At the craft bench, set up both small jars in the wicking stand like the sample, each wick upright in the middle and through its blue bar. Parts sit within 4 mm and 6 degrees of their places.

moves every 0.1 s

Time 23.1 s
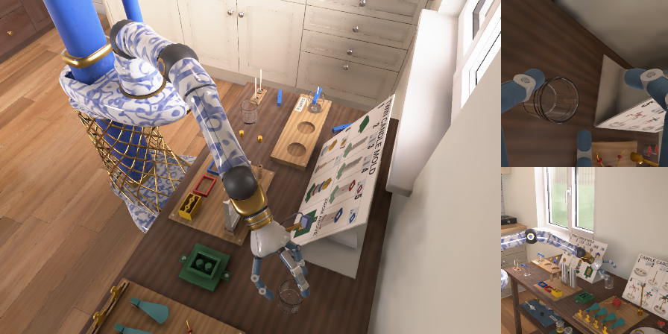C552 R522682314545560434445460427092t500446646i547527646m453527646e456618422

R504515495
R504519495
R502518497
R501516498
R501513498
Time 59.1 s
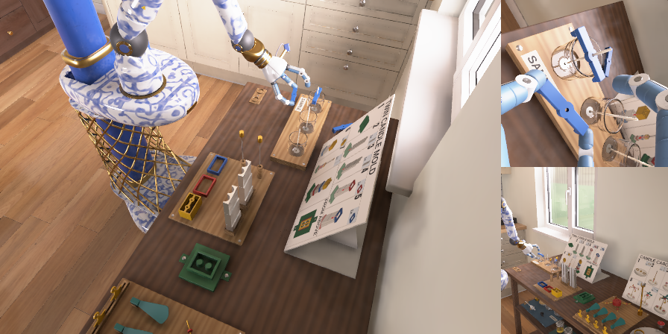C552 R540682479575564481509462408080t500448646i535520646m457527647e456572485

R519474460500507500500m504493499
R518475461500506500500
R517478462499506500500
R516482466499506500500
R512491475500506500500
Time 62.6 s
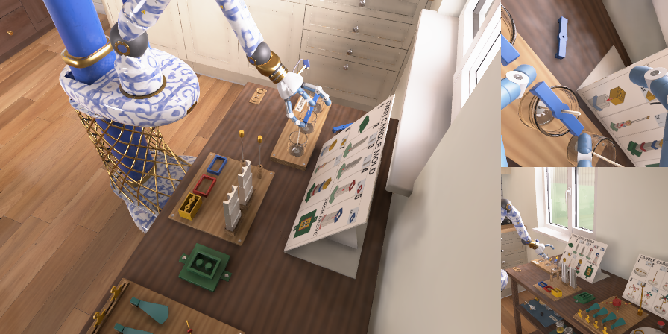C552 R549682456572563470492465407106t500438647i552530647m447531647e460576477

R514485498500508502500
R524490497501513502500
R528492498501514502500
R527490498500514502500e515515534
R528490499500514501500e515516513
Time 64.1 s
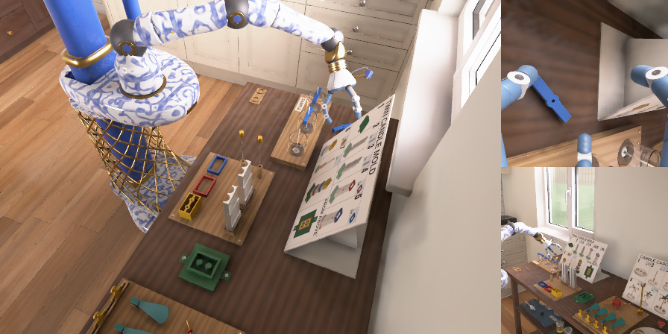C552 R580692460524570433430465438106t500439647i552530647m447531647e488622494

hold
R501500500
hold
hold
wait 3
R500499499
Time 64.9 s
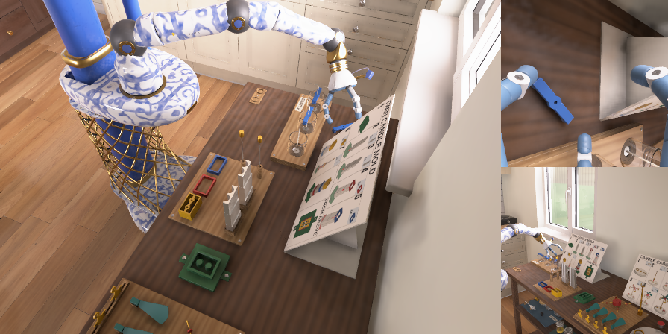C552 R580692460524570433429465439106t500439647i552530647m447531647e488625494

hold
hold
hold
R500510500499500499500
R501519499499499499500
R501521498
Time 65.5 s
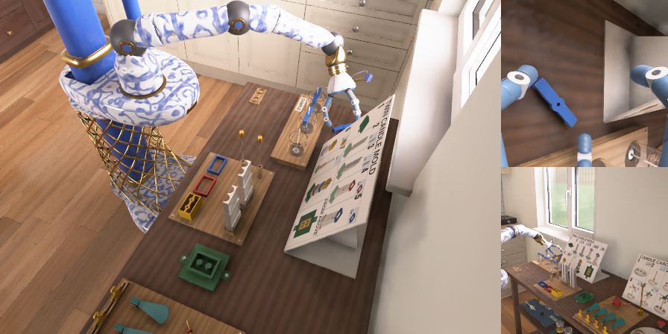C552 R581696460524569432429465439106t500439647i552530647m447531647e489628494

R501516496
R501509497
hold
hold
hold
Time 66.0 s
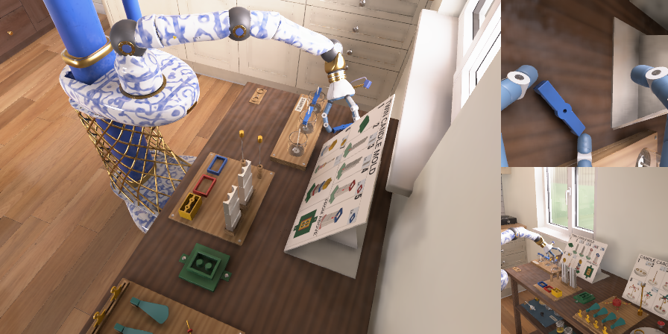C552 R581701459525569432429465438106t500439647i552530647m447531647e489631494

R499501500t500509500i496498500m504497500
R499502500t500515500i491495500m509495500
Rt500514500i490495500m510494500
Rt500507500i490494500m510494500
R500500500t500492500i500500499m501499500
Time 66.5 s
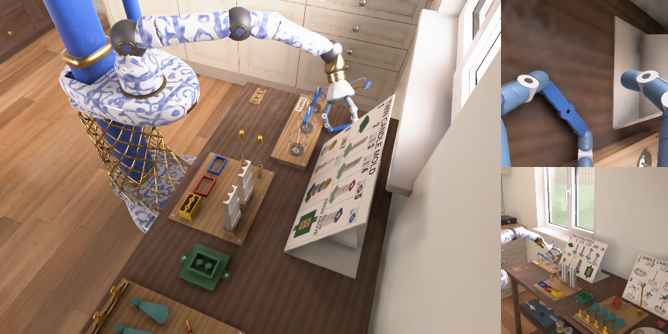C552 R581701459525569432429465438085t500450647i542524647m454528647e489631494

Rt500496500i498498500m505495500
Rt500499500i499499500m503496500
R500498500t500505500i495497500m507495500
R499491499500498500500t500506499i495497499m507496499
R498482498500496500500i495497499
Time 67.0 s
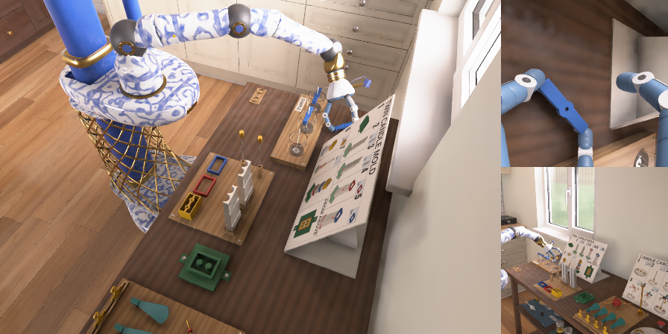C552 R581699458526569433431465437082t500447647i538522646m458526647e489629494

R496470496500491500500t500506499m506495499e492454500
R493464493500487500500m504493500
R485464489500484500500t500505500
R479469485500483500500
R472474481500483501500
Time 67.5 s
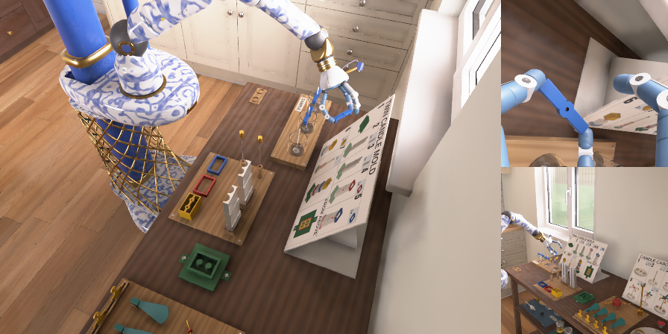C552 R574681452544569442450465421080t500447646i536521646m457526647e479599491

R468479477500483501500
R465483476500483501500
R464486476500484501500e471467497
R469490480501487501500e478477503
R476494485501490501500e485485502
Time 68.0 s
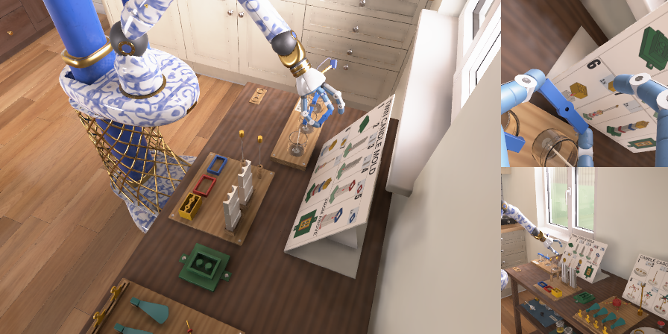C552 R557673440558569457475465410080t500447646i536521646m457526647e464578489

R478497486500491501500e485486486
R476498485500491501500
R471497482501489501500
R471495482501487500500
R478496487500489499500
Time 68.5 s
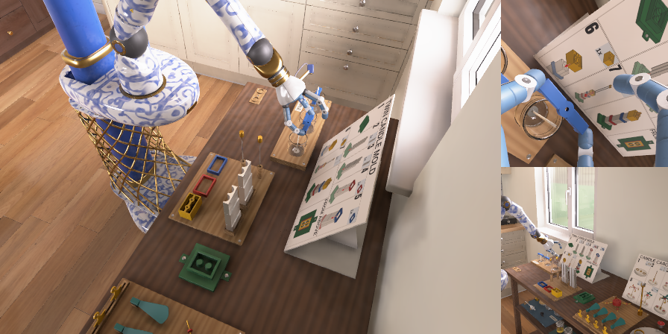C552 R543671432565570469493465407080t500447646i536521646m457526647e450570468

R486498492500493499500m504492499
R494499497500496500500
R499499498
hold
hold
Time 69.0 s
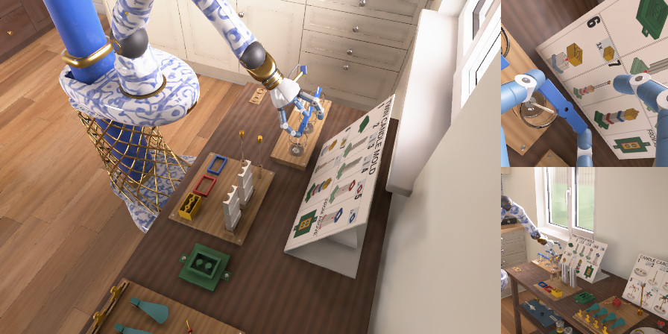C552 R541671431566569472498464407081t500447646i536521646m457525647e445569461

R496505500501501499500
R493508501501501498500
R495509500
R498508500
R499510501
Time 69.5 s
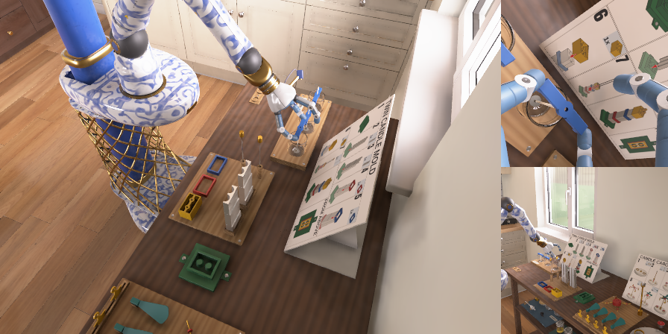C552 R539676431567568472497465406081t500447646i536521646m457525647e445571457

R499512500
R500516499
R501519499
R500516500
R499510500
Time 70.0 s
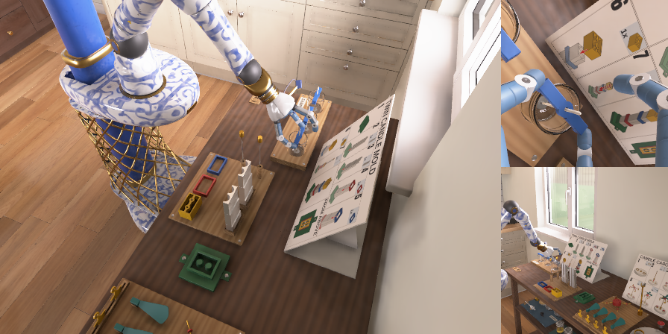C552 R539684431567569472497465406081t500447646i536521646m457525647e449576452

R499505500
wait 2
Rt500504500m504495499
Rt500501500m501498500
Rt500499500i501500500m499500500
Rt500498500i501501500m499500500
Rt500498500i502501500m498501500
Rt500497500i503502500m498501500
Rt500494500i507504500m494503500
R500498500t500494500i513508500m494503500
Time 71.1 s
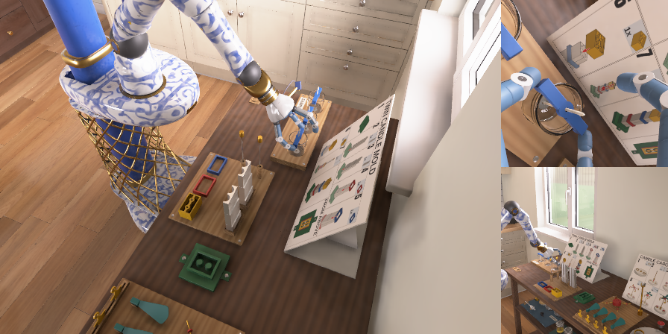C552 R538685431567569472497465406091t500441646i541523646m452528647e449576451

R500489500t500497500i512507501
R498479501t500501500
R488471505m499500500
R477468509
R471468512
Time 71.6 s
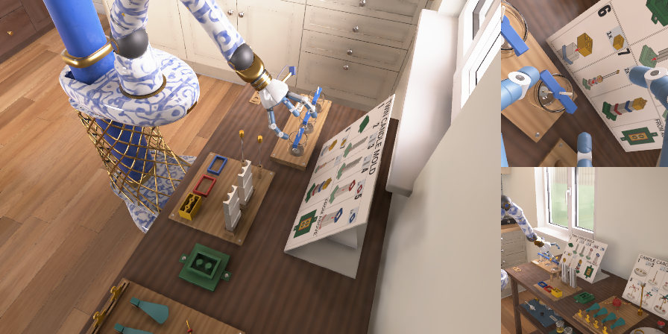C552 R532672433568568472497465406102t500441646i551529647m449529647e441568458

R471471513
R476478510
R484486507501501500500
R493493503
R498498501500500500500
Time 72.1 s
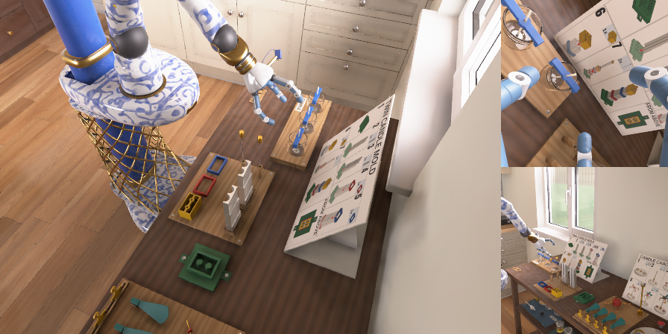C552 R522663437567568472496466406102t500441646i551529647m449529647e428560467

hold
hold
hold
hold
hold
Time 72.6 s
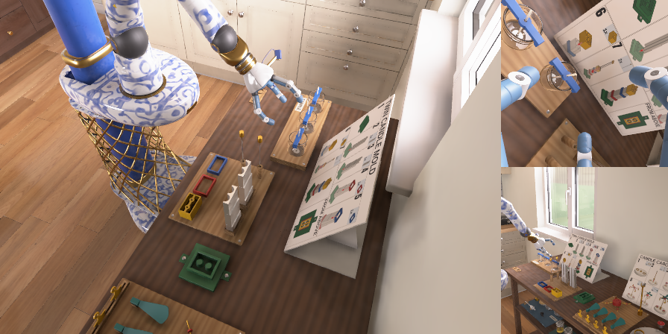C552 R522663437568568472496465406102t500441646i551529647m449529647e428560467

hold
hold
hold
hold
hold
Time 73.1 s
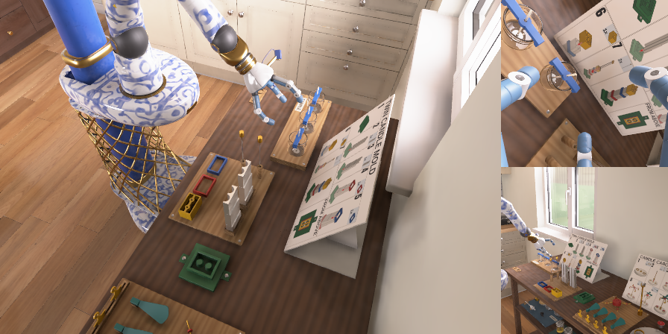C552 R522663437568568472496465406102t500441646i551529647m449529647e428560467

done
